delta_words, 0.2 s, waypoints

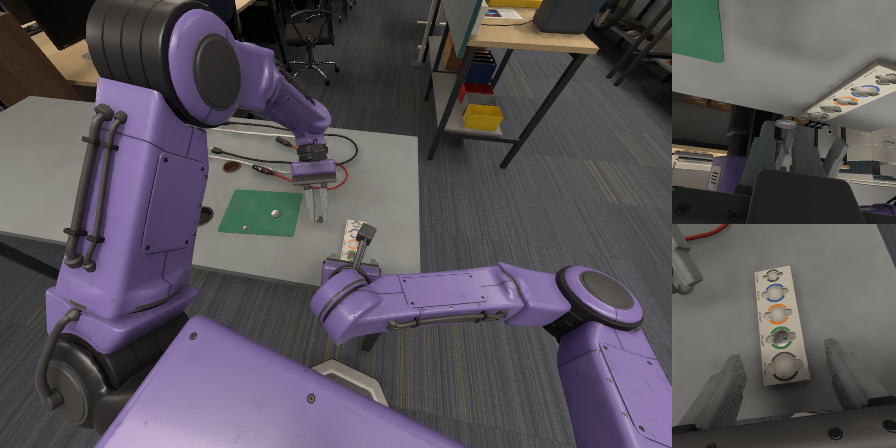R 35 475 238, 10 74 66, 99 0 -15, 75. L -40 451 347, 8 71 -70, 100 -5 7, 19. Base. Head 23 54. Camera 528, 0 81 58, 100 0 0

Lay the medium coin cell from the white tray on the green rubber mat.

R right 15 up 40 near 21 tipaway 0 L left 54 up 4 away 21 ccw 8 close 3 B500500500
